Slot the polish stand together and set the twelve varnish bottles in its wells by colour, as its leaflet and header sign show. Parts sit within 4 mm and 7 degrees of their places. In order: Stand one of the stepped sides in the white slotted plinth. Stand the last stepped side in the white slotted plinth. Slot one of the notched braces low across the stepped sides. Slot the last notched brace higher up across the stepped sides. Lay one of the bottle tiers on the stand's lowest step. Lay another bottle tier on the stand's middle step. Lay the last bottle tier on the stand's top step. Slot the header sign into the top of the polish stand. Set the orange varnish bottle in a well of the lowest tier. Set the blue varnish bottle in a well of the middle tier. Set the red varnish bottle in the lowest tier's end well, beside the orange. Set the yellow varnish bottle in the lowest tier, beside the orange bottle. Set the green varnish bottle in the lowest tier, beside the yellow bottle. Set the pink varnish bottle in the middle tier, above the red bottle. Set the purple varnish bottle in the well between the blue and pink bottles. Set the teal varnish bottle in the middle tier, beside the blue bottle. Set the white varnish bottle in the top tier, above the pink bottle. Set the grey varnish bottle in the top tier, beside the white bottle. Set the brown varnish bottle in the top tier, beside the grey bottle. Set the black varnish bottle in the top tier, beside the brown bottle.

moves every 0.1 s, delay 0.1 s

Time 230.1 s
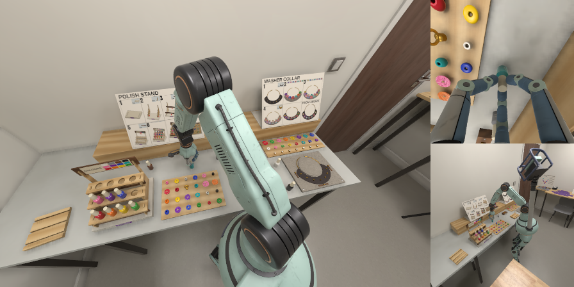C549 R464670367500600500502500600017t500483647i514508646m485508646e492536326 E457549

Rt500502500i499499500m502499500
Rt500503498i495497497m505498497
Rt500507496i491495494m509495495
Rt500509495i488494493m511494493
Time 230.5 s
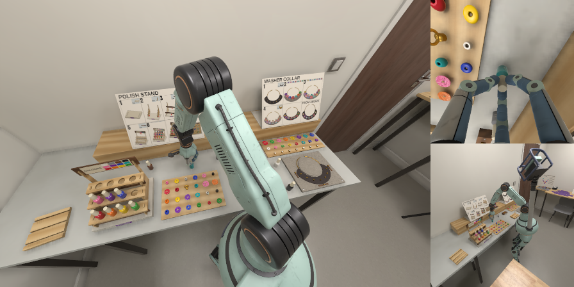C549 R464670367500600500502500600013t500486647i513507647m487507647e492536326 E457549

hold
Rm511494494
Ri489493494
hold
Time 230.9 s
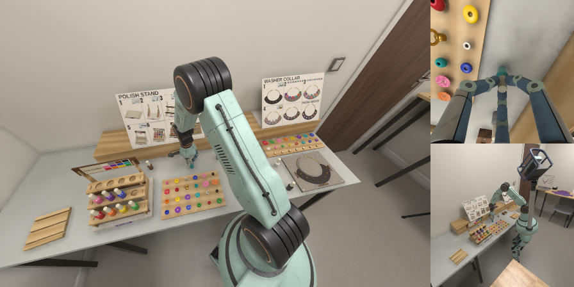C549 R464670367500600500502500600011t500487646i512507646m487507646e492536326 E457549

hold
R499490499
R497479497
R488470487
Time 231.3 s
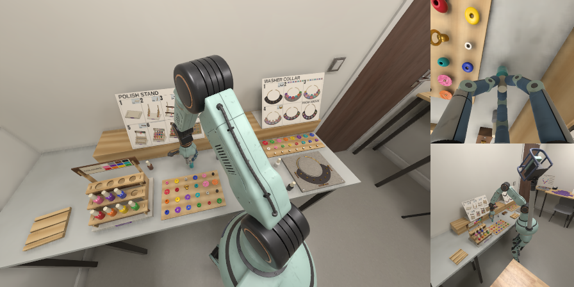C549 R464667366500600500502500600011t500487646i512507646m488507646e493535325 E457549

R478467476
R469468464
R464471457
R463475453
